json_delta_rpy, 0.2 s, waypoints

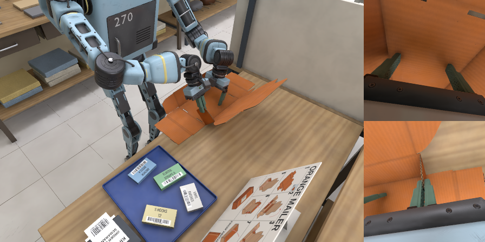R 515 -7 865, 41 0 -91, 0 -100 0, 4. L 450 142 797, 0 -27 -96, 100 -2 0, 99. Base. Camera 965 -614 1582, -47 50 -73, 72 69 0

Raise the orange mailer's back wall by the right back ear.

{"right": {"position": {"x": -22.8, "y": 3.0, "z": -24.5}, "rotation": {"roll": 0.4, "pitch": -2.1, "yaw": 1.0}, "grip": 0.04}, "left": {"position": {"x": 0.7, "y": 1.0, "z": -9.6}, "rotation": {"roll": 0.1, "pitch": 0.0, "yaw": 0.6}, "grip": 0.91}, "base": {"forward": 0.1, "left": 0.2, "turn_left": 0.0}}
